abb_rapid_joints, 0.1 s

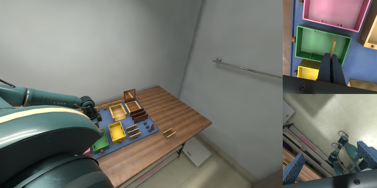R joints -19 130 35 113 -51 85 90, 370 -278 420, -1 -1 -100, -76 -65 1, 110. L joints 64 108 -101 115 -98 54 -15, 222 510 97, 0 -1 -100, 41 91 -1, 3. Torso joints 456. Base. Head 40 34. Camera 97 57 623, 63 53 -56, 64 -77 0
T_ROB_R: MoveAbsJ [-18.5,130.2,35.2,113.2,-51.2,85.0,90.0], vmax, fine, tool0;
T_ROB_R: g_MoveTo 110.0;
T_ROB_L: MoveAbsJ [64.1,107.9,-100.9,114.9,-98.1,54.3,-15.4], vmax, fine, tool0;
T_ROB_L: g_MoveTo 2.9;
Set_torso [456.3];
Set_base [0.0,0.0,0.0];
Set_head [40.0,34.0];

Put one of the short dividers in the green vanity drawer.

T_ROB_R: MoveAbsJ [-18.5,130.2,35.1,113.2,-51.2,85.0,90.0], vmax, fine, tool0;
T_ROB_L: MoveAbsJ [63.4,106.8,-101.9,114.1,-98.9,52.7,-14.7], vmax, fine, tool0;
T_ROB_L: g_MoveTo 0.2;
Set_base [-0.1,0.1,0.0];
